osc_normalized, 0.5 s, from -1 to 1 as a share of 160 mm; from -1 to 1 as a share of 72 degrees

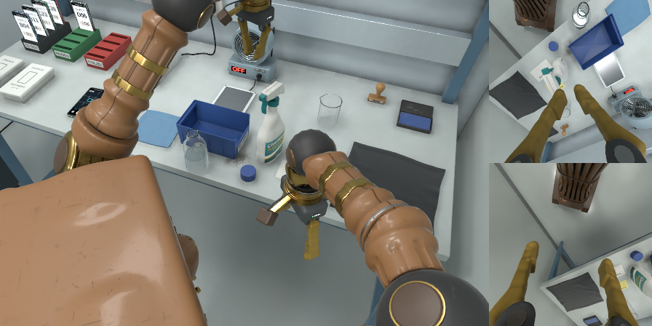R 363 31 264, 0 0 -100, 0 100 0, 100. L 469 483 360, 0 0 -100, -43 90 0, 15. Camera 122 -289 892, 25 61 -75, 92 -39 0

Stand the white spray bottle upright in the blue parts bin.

[0.000, 0.000, 0.000, 0.000, 0.000, 0.000, -1.00, 0.232, -0.234, -0.367, 0.001, 0.002, 0.037, -0.44]
